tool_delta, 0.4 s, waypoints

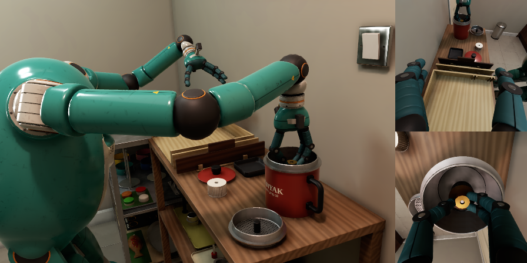R 215 353 785, 0 100 -1, 96 0 26, 18, tips 0 -18 145, 12 18 146, -12 17 146. L 16 206 1242, 32 56 -76, -92 -2 -40, 126, tips 0 75 145, 12 -74 147, -12 -74 147. Camera 479, -2 31 95, 100 7 0

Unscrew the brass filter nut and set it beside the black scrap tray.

R498501500500500396486t500518492i500485494m500487495 L500500500500500500500
